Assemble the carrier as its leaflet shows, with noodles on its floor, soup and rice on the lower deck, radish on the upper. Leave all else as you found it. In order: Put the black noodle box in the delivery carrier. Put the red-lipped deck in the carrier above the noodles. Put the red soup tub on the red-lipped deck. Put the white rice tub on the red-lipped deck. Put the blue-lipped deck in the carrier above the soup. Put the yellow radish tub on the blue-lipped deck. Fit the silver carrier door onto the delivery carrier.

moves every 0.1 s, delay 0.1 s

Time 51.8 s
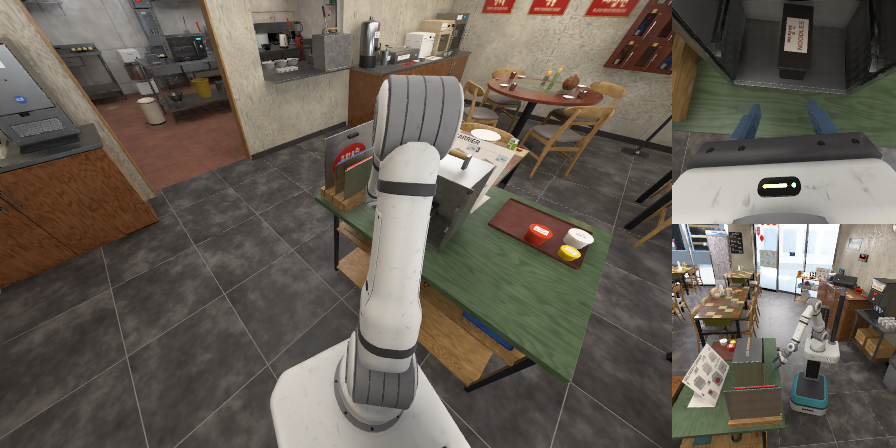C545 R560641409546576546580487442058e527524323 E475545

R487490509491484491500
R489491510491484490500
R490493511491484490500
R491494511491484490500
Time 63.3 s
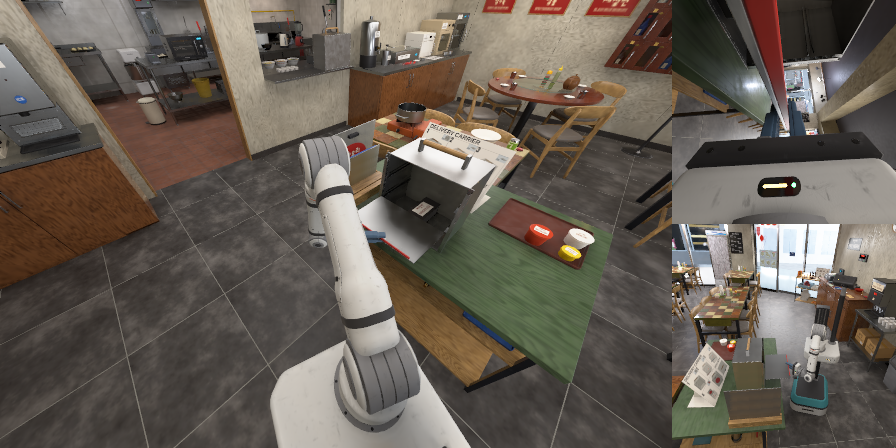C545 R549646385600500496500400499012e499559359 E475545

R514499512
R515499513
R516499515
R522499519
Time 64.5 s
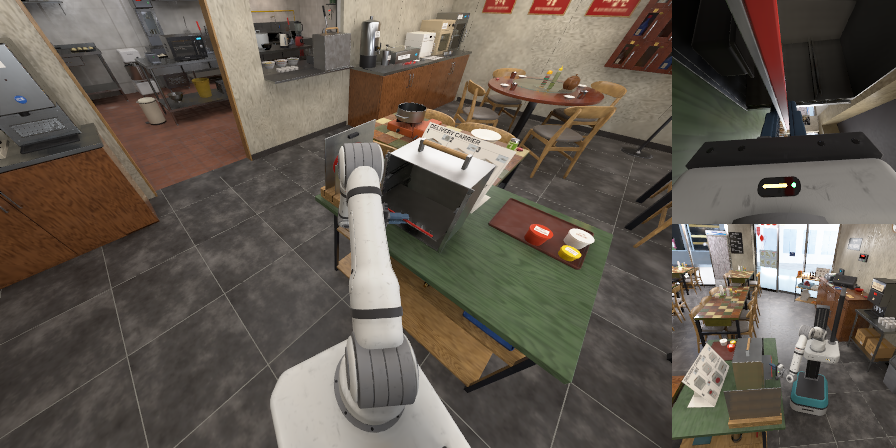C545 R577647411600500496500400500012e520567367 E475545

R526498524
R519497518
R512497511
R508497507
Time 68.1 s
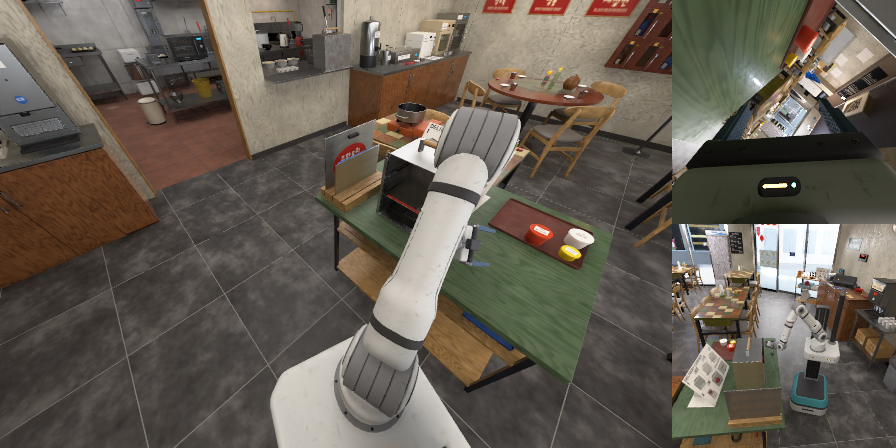C545 R637641368594532506518435574100e559538332 E475545

R559500510484492505500
R558500514484492504500
R557502520484492503500
R555504525484492502500
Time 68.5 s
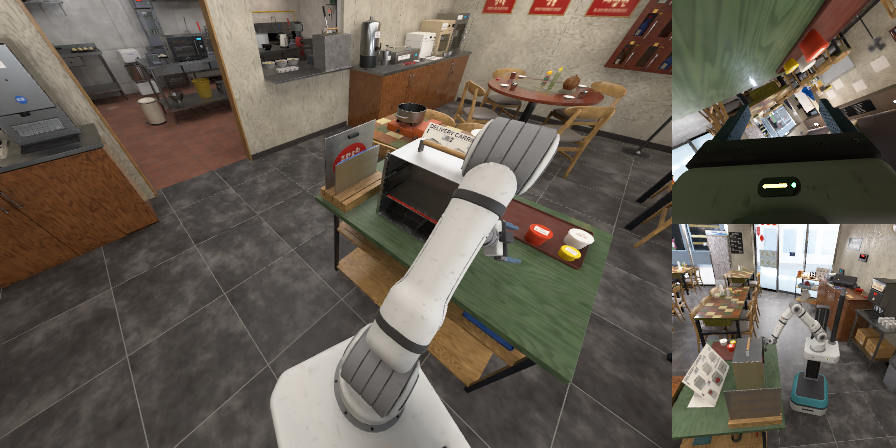C545 R660641372592539508512455588100e570542329 E475545

R553505529484491501500
R551506532485491500500
R550508534485492500500
R548510537486492499500
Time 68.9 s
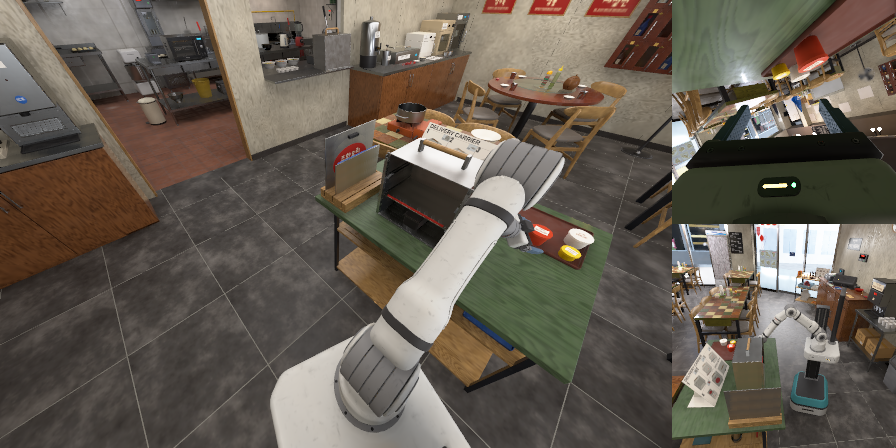C545 R681644384590542509502475597100e580553334 E475545

R546510540486492498500
R544510540487493497500
R538509538489494498500
R530509532491494498500
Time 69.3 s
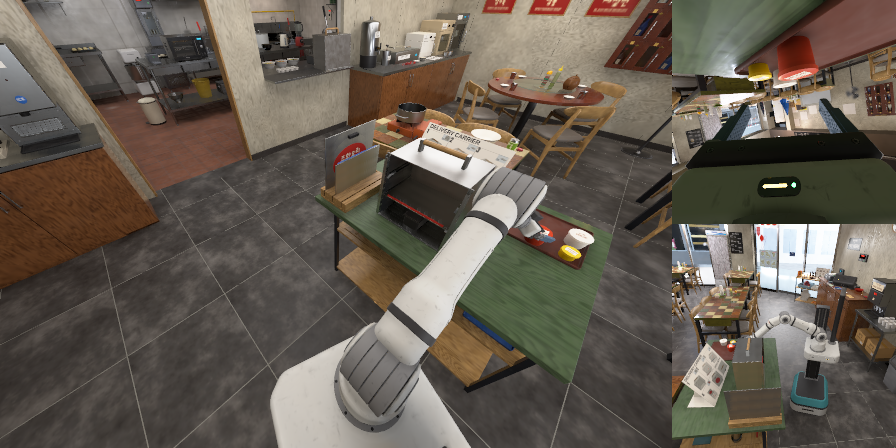C545 R699648398590542509493494600100e589571340 E475545

R518505522494496498500
R508503512
hold
hold
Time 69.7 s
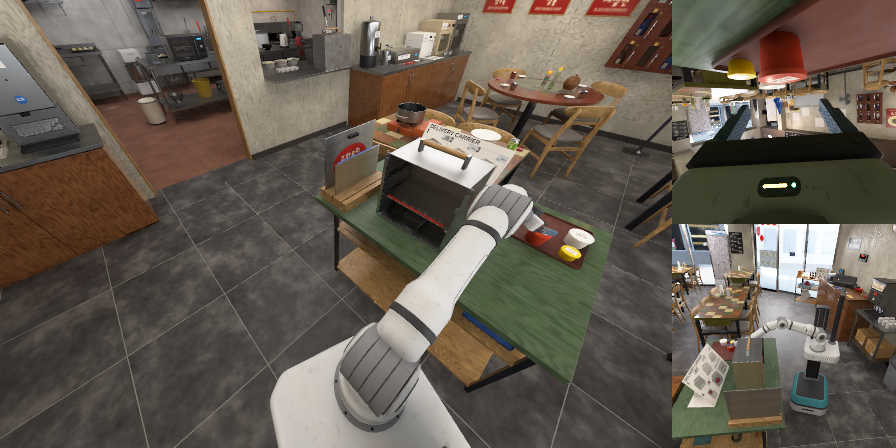C545 R704649403591541510490500599100e592579343 E475545

hold
hold
hold
R504509500
R508519500500499501500
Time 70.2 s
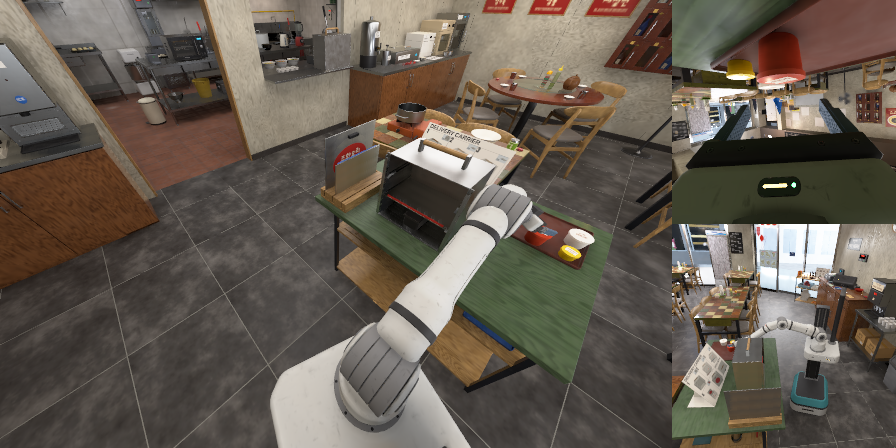C545 R705650404591541510489499599100e592580343 E475545

R510526500
R510524501
R510520502499500500500
R512515502
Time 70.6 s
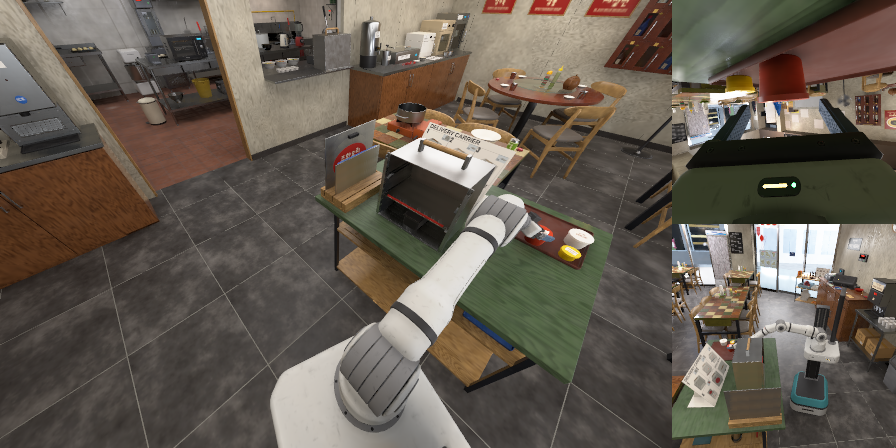C545 R709659404590542510489500599100e595590344 E475545

R514511501
R513509501
R509507501
hold
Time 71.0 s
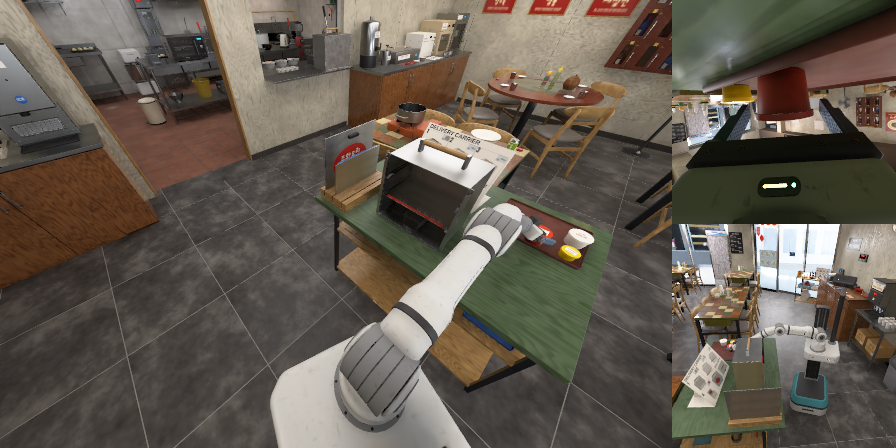C545 R713664404590543510489500599100e597598344 E475545

hold
R499499500500500500494
hold
R500499500
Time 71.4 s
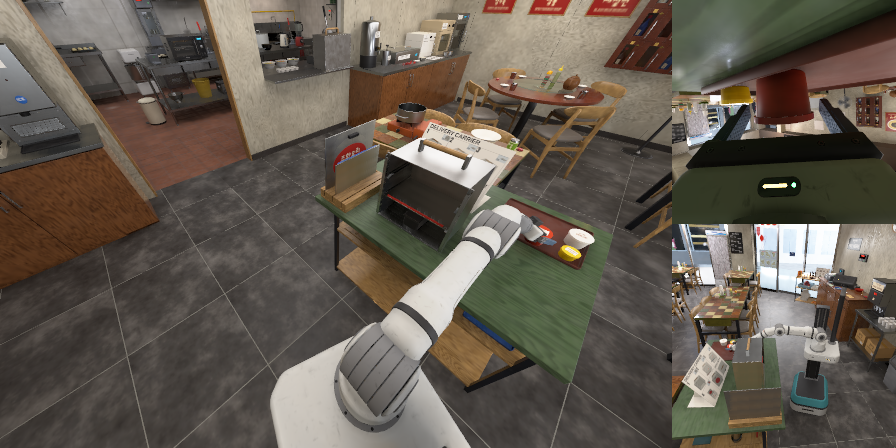C545 R714664404590542510489500599099e597598344 E475545

hold
R500500500500500500494
R500500500
R500500500500500500494
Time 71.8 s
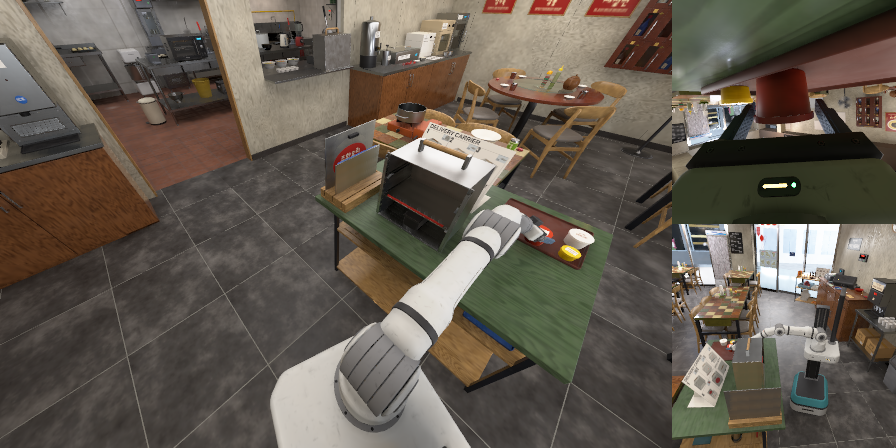C545 R714663404590542510489500599088e597598344 E475545

hold
R500500500500500500494
hold
R500500500500500500494
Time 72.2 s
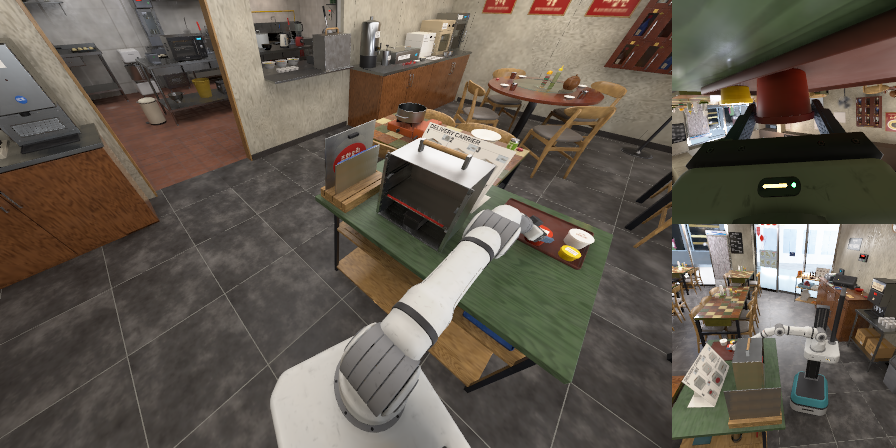C545 R714663404590542510489500599077e597599344 E475545

hold
R500500500500500500494
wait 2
R500487500
R498473499
R490459494
R479458487500499500500
R468461481
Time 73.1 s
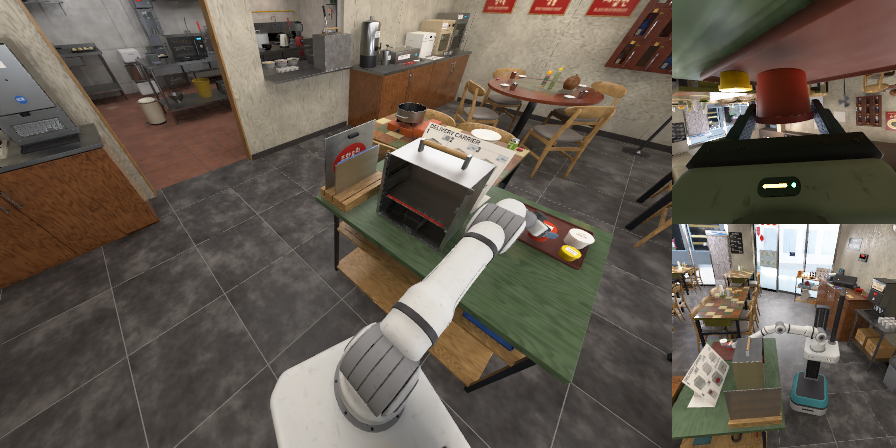C545 R711653403590542510488500599077e594584342 E475545

R460468476500498500500
R454476473
R452481471500498501500
R451484472
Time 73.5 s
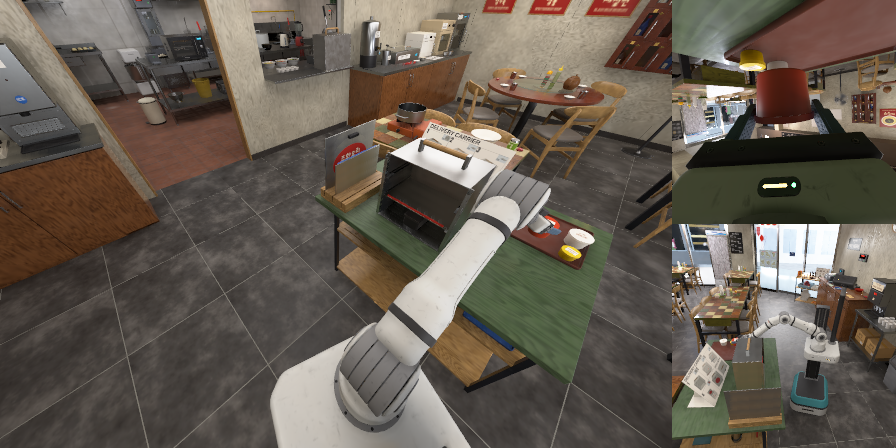C545 R695641394590542513486500599077e585559335 E475545

R450486473500499500500
R449488474500499500500
R449490475500499500500
R448491476
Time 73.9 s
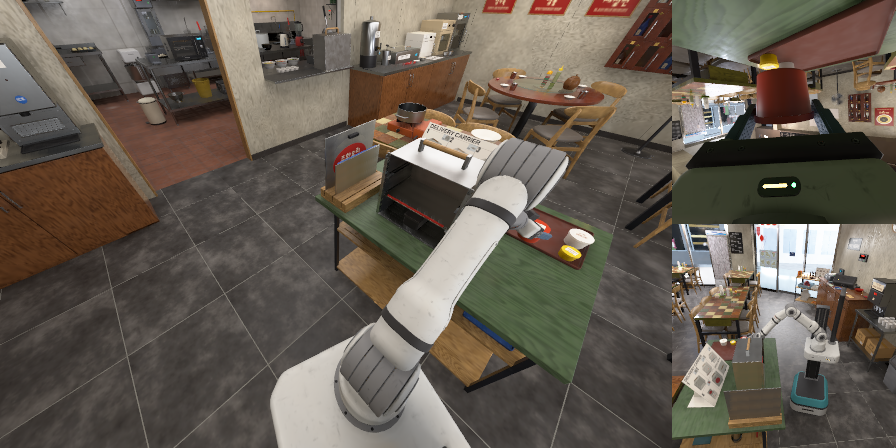C545 R675636383589542515483500599077e574543328 E475545

R447493477
R446495478500500500500
R446496479
R446497481
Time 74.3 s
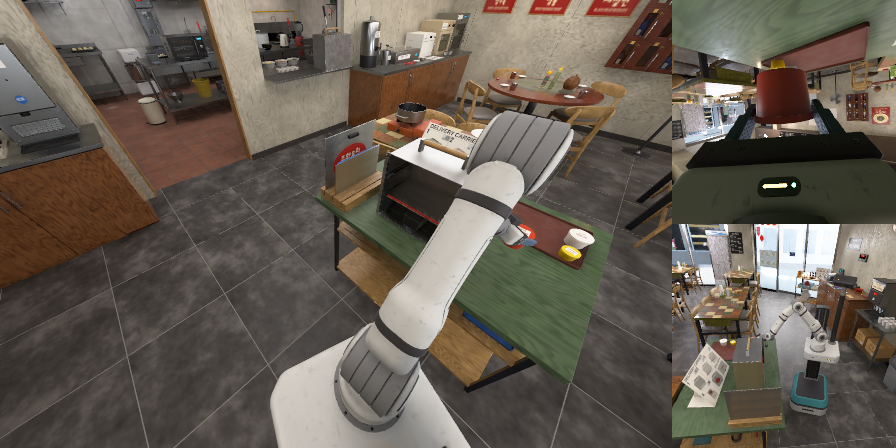C545 R654633374589542516483500599077e562533323 E475545

R445497483499499500500
R444497485
R443497489500498500500
R443498495500497500500
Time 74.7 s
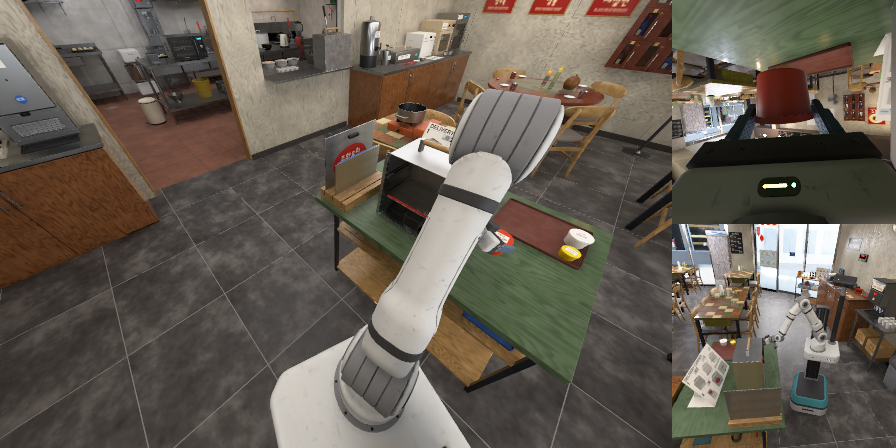C545 R631632368589542517482500598077e550526319 E475545

R443497502500495500500
R444497512500492500500
R446497522500489500500
R451499534500486500500
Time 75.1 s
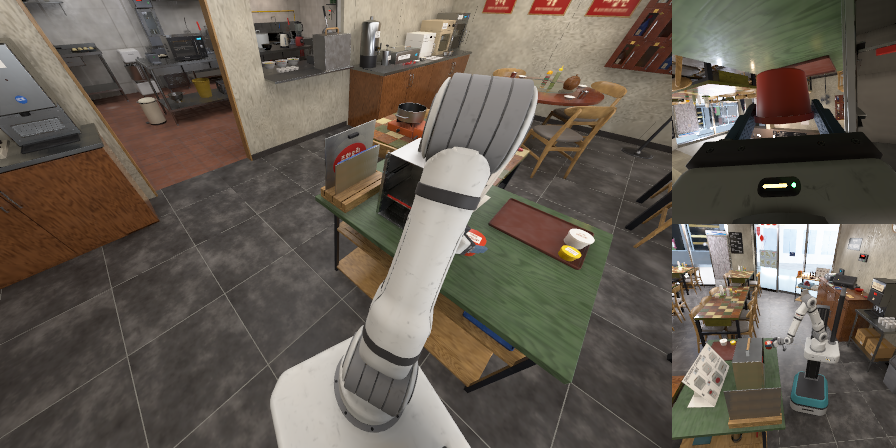C545 R609631371587542524473500596077e539523318 E475545

R455500541500484500500
R459500547500481500500
R462501549500480500500
R468501546500482500500
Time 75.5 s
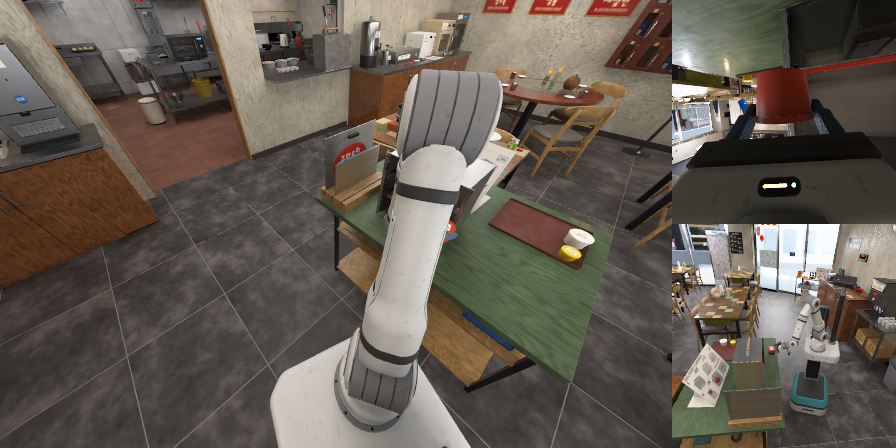C545 R591631387580542543452500588077e533524321 E475545

R475501539500485500500
R484500525500489500500
R492500513
hold
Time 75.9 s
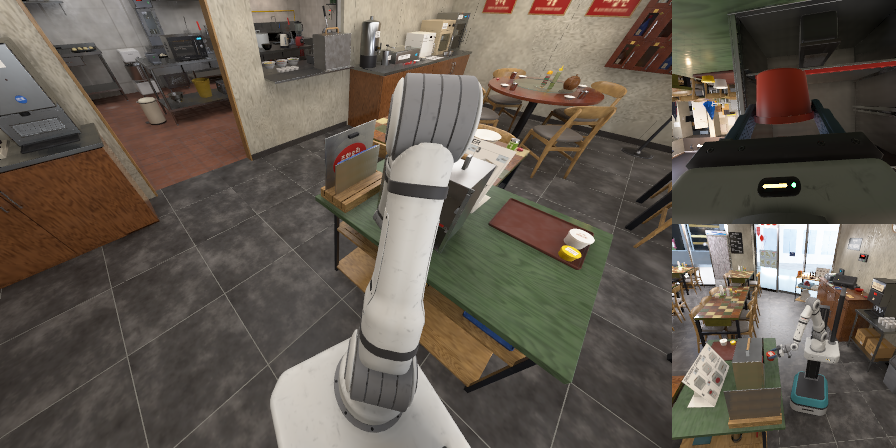C545 R583631400571542557437501578077e532525323 E475545

hold
hold
hold
R510500510
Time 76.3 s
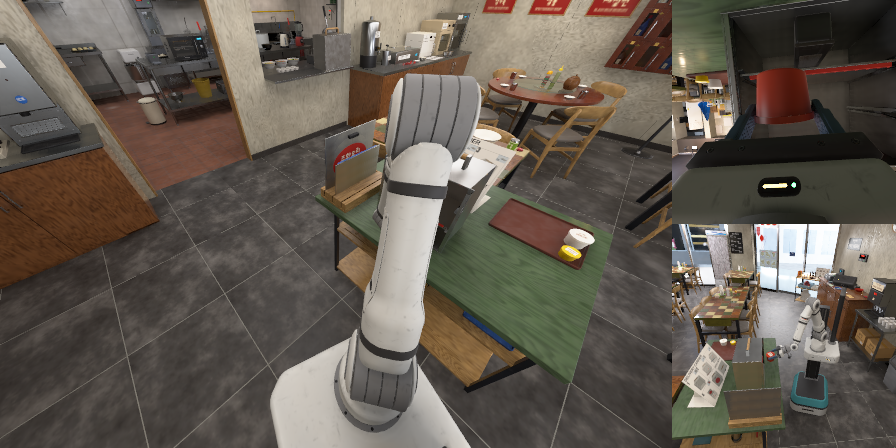C545 R582631401570542557437500577077e532525324 E475545

R520501521
R527502527
R526502526501499501500
R526500525
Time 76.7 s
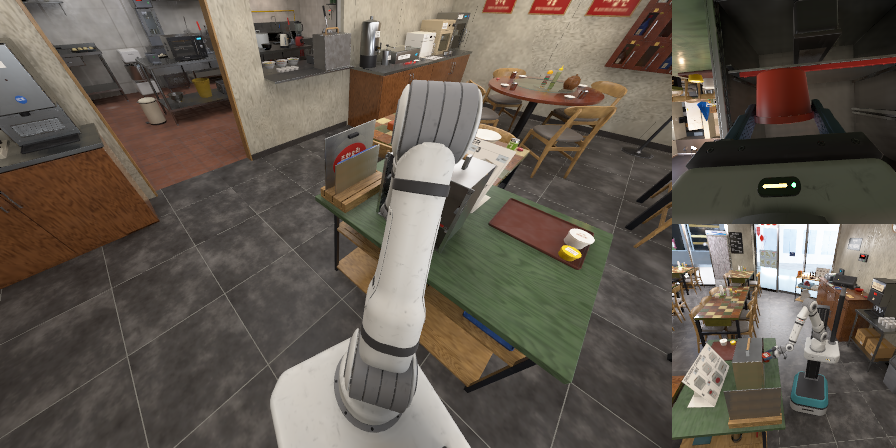C545 R592632410570542557436500577077e537528329 E475545

R526501526
R526501527
R524502524
R517504516
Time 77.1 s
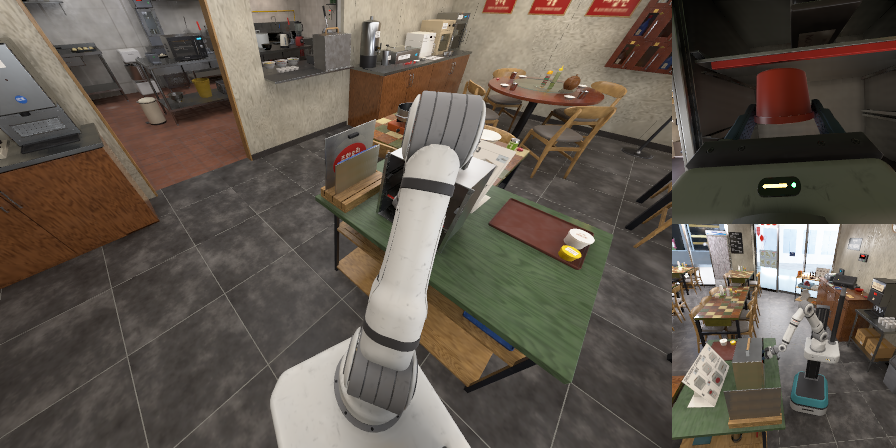C545 R602633420570542558436500577077e542533334 E475545

R508507508
R501509502
R500509500
R500506500
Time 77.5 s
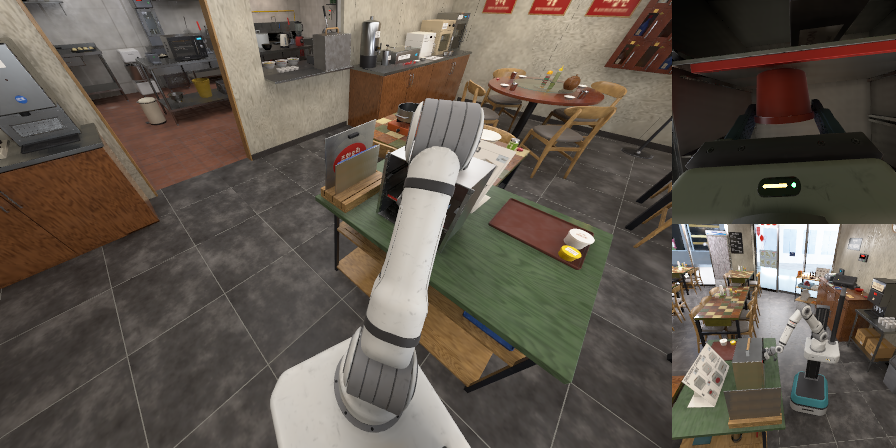C545 R604636422569542558436499577077e544536338 E475545

hold
hold
R500500500500500500500 B500500500
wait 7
R500500500500500500516
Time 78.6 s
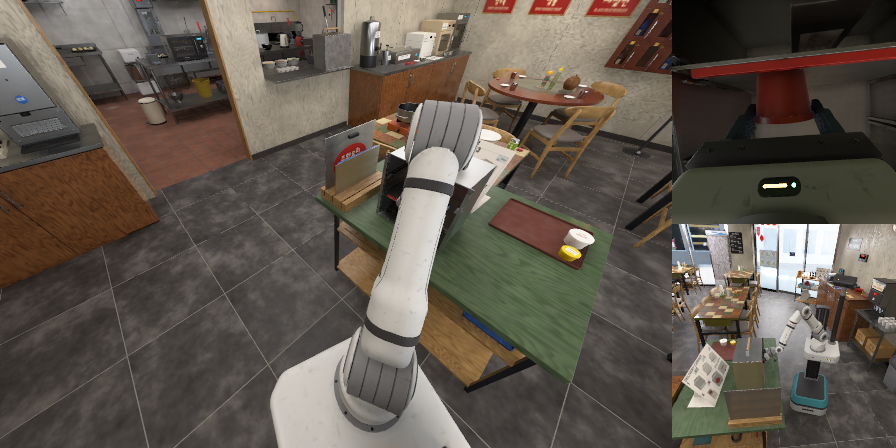C545 R604637422570542558436500577077e544536338 E475545

R500501500
R500501500500500501500
hold
hold
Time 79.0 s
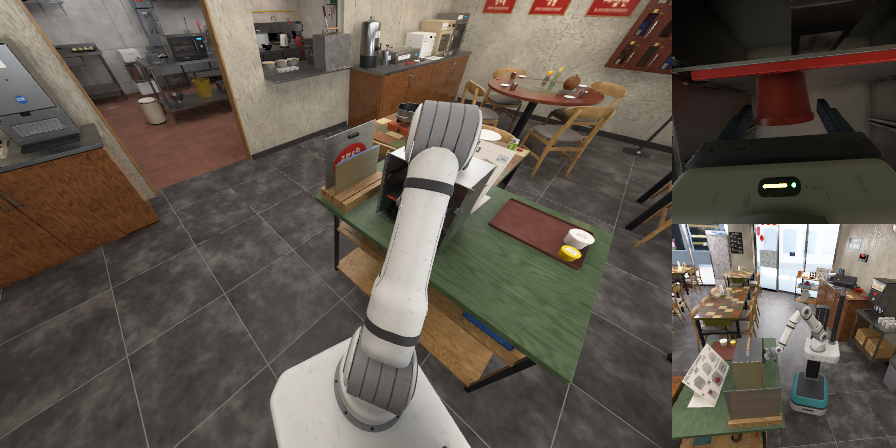C545 R604637422569543558436500577093e544536338 E475545

hold
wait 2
R488498490
R476496480
R465492470
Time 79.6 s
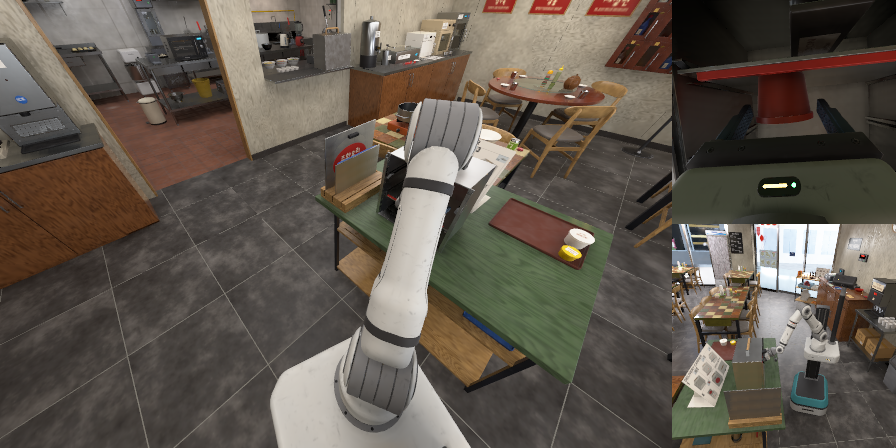C545 R600636419569543558436500577093e542534336 E475545

R461490466
R460483465
R461474468500500500507
R470461479
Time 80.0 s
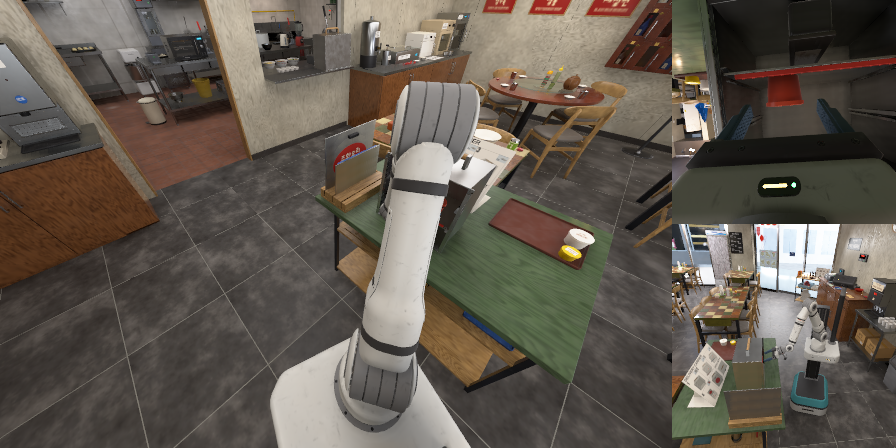C545 R584630406569542558436499577093e533525324 E475545

R481451490
R492444503
R499442511
R504442517500499500500
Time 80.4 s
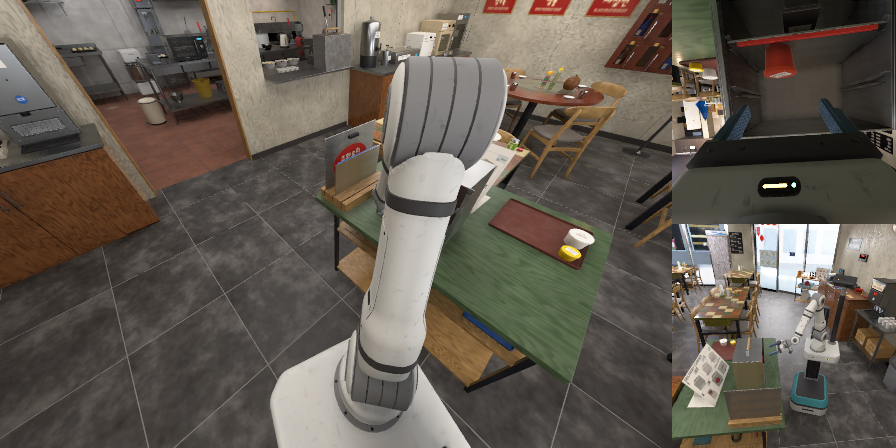C545 R579609405569543558436499577100e527518307 E475545

R507444519500498500500
R508449519
R508456517
R505473511500499499500
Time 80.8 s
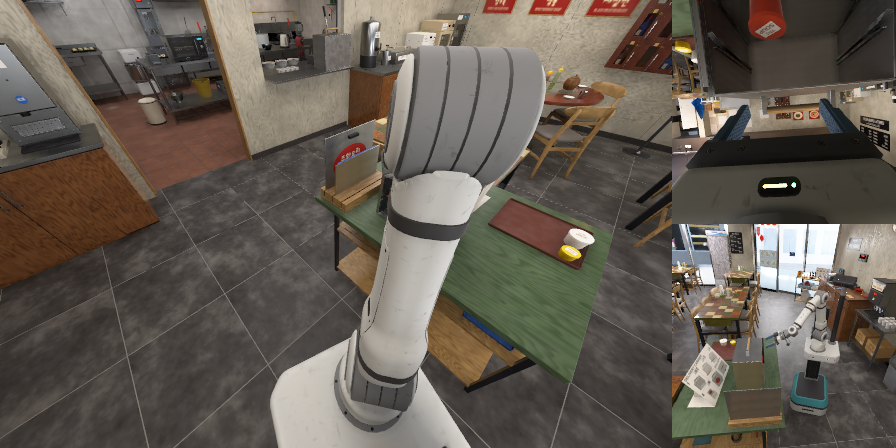C545 R582588412568543559435499576100e527516299 E475545

hold
hold
hold
R500500500
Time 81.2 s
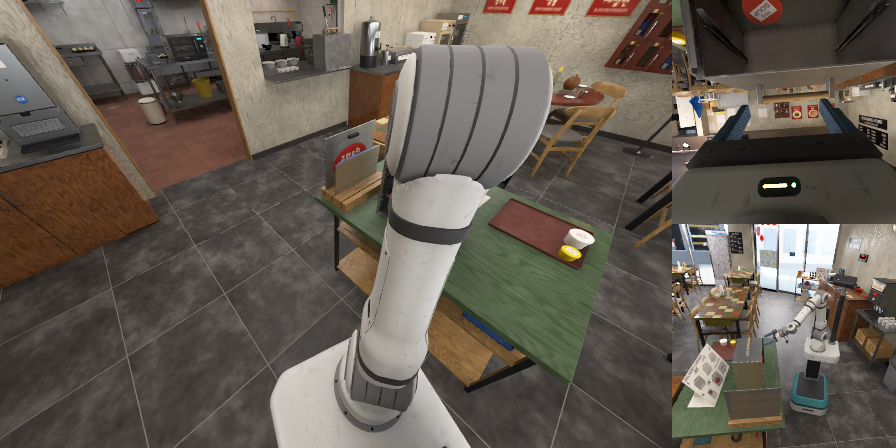C545 R582585413568542560434500575100e527515298 E475545

B500500494
B500500484
B500500470
R502500500 B500500454
B500500439
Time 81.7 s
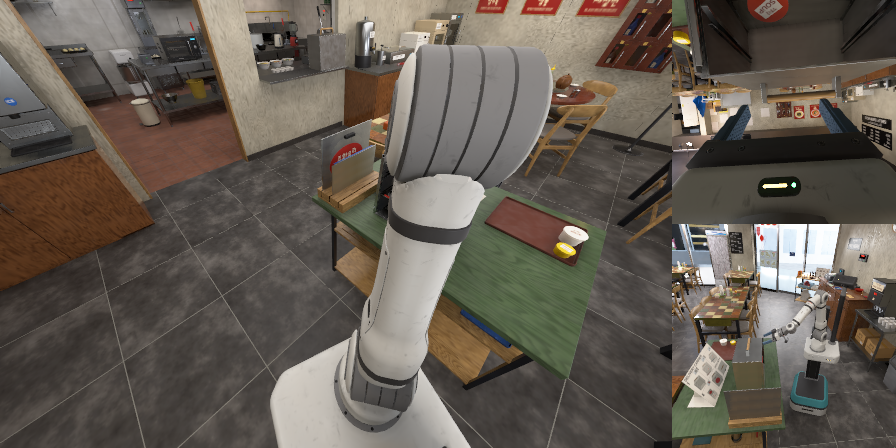C545 R583585413568542560434500575100e527516298 E475545

R502500499 B500499424
B500499413
B501498401
R501500501 B501498391
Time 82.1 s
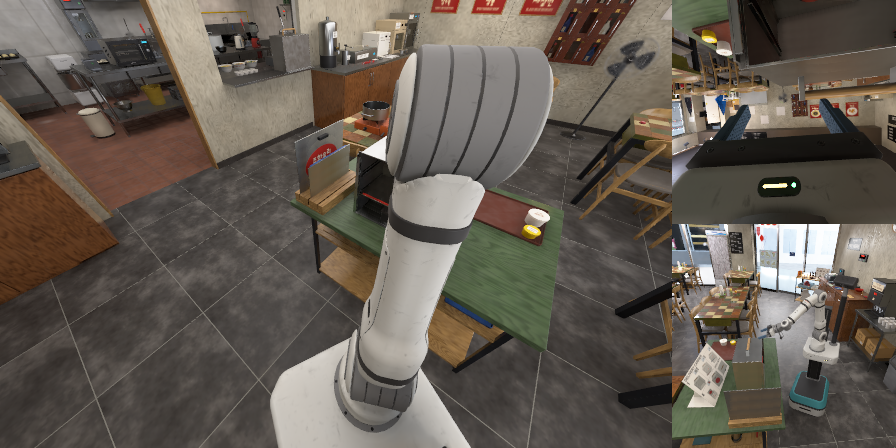C545 R583585413568542560434500575100e527515299 E475545

R501501501500501501500 B500499384
B500497379
B501494380
R502503504 B499497382
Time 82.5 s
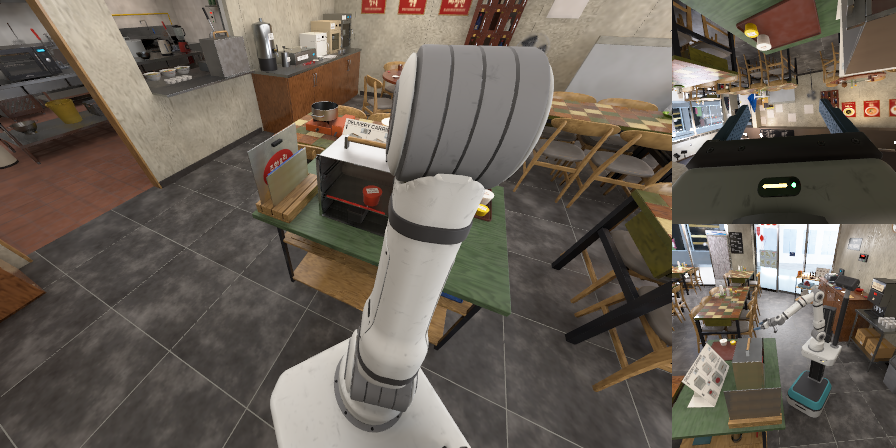C545 R583586413568543559435499576100e526516297 E475545

B497497386
B499491399
B499491408
R498500500 B498493415
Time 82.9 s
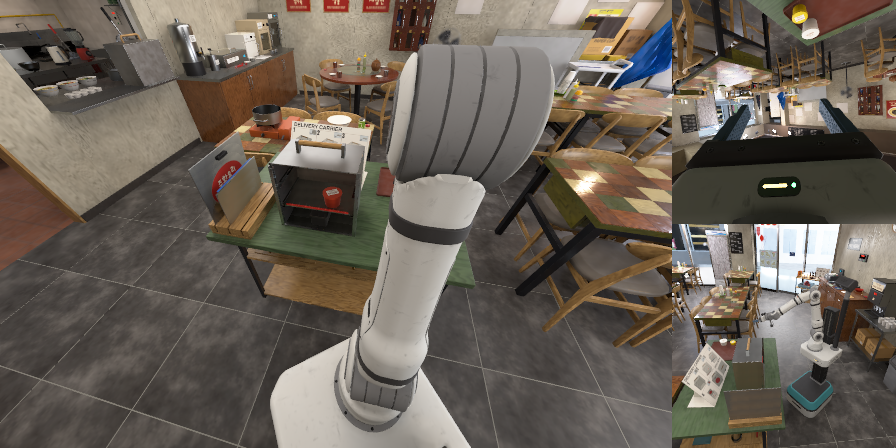C545 R583587413568543559435500576100e526516297 E475545

B501490429
B501489447
R499503503 B499492461
R496495495501499499500 B500491473
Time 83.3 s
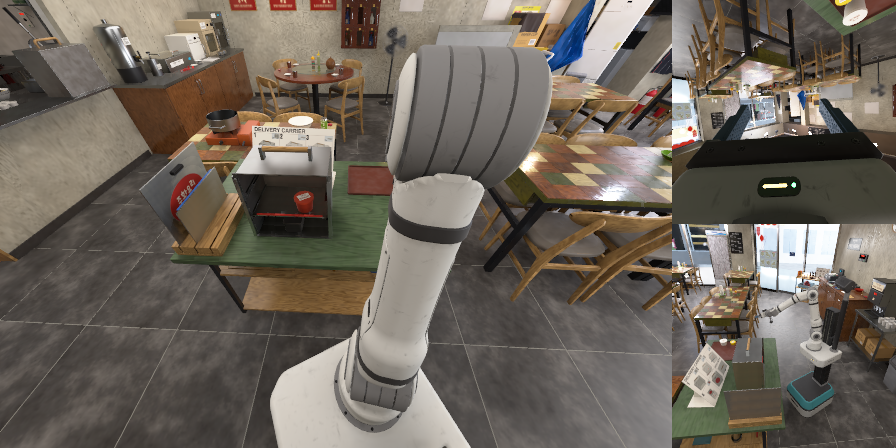C544 R583585413568543559435499576100e527516299 E475545

R499501502
R499502503
hold
hold
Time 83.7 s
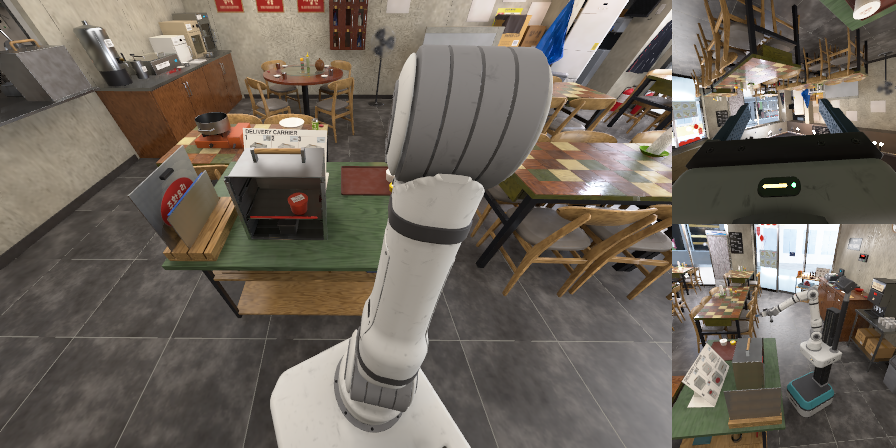C545 R582585413568542560434499575100e527515299 E475545

hold
hold
hold
hold
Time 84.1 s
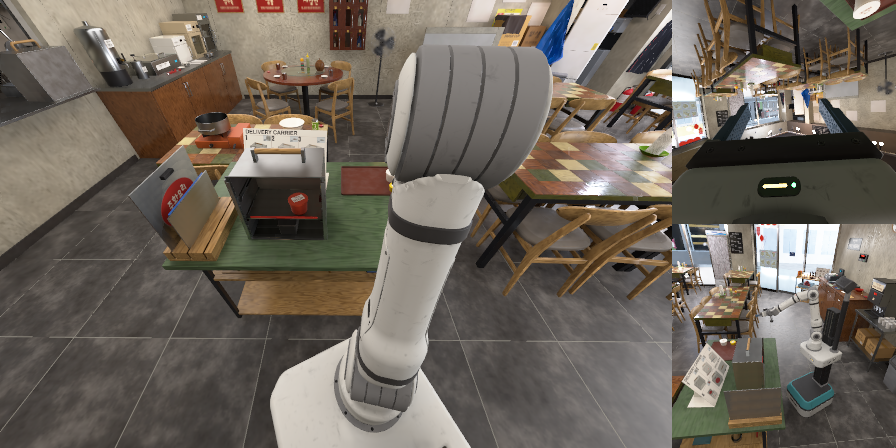C545 R582585413568542560434500575100e527515298 E475545

hold
hold
R502514517500499500500 B500500500
R503529535
R503540549499498500500
